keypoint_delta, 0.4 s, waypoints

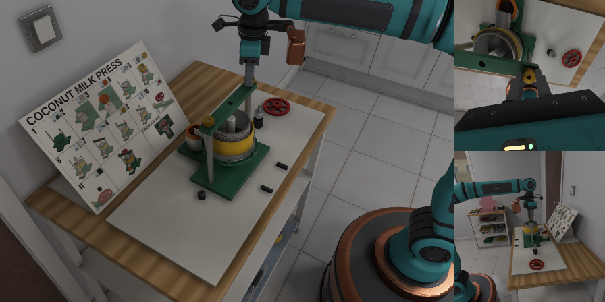R 59 534 781, 0 100 0, 13 0 99, 25. Camera 792, 0 72 69, 100 0 0

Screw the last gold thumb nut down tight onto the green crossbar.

R499502501528499488474499511
